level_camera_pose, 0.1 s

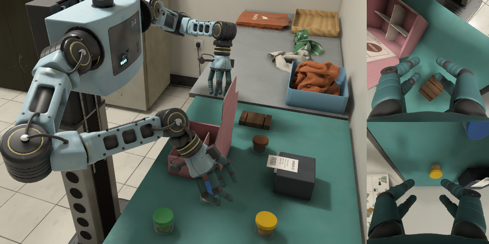R 105 612 622, 61 77 -20, 31 0 95, 49, tips 19 -33 131, 19 32 131, -19 32 131, -19 -32 131. L 131 617 1140, -8 93 -36, -27 33 90, 30, tips 19 23 131, 19 -23 131, -19 -23 131, -19 23 131. Base. Camera 767, 0 55 83, 100 0 0
R526653406561577480531500595049t500500500i500500500m500500500r500500500 L533654535492593464473533590030t500500500i500500500m500500500r500500500 B500500500

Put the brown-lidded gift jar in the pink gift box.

R526653405561577480531500595050 L549653537496595470512530595031m500500501
